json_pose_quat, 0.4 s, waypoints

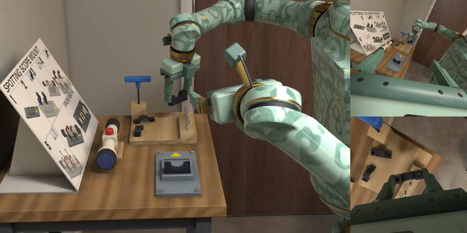R 467 -347 99, 10 -23 -97, -75 -65 7, 61. L 397 285 326, 19 -96 -18, -97 -21 10, 110. Base. Camera 510 1241 666, -2 -93 -37, -100 3 -1
{"right": {"position": [0.467, -0.347, 0.099], "rotation": [0.083, 0.904, -0.408, 0.094], "gripper": 0.061}, "left": {"position": [0.397, 0.285, 0.326], "rotation": [0.431, 0.619, -0.455, 0.474], "gripper": 0.110}, "base": [0.000, 0.000, 0.000]}

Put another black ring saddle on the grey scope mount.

{"right": {"position": [0.469, -0.295, 0.116], "rotation": [0.051, 0.979, -0.190, 0.053], "gripper": 0.051}, "left": {"position": [0.396, 0.285, 0.327]}}
